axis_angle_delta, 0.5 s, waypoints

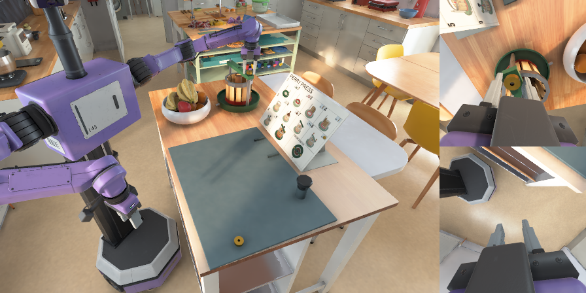R 441 -213 1033, 0 8 -100, 100 0 0, 38. L 380 714 1145, 0 0 -100, -92 -38 0, 41. Base. Camera 899 -448 1674, -40 66 -64, 86 51 -1

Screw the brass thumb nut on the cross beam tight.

right position: 0.0 0.0 0.0
left position: 0.0 0.0 0.1; rotation: 0.00 0.00 1.00 70.0
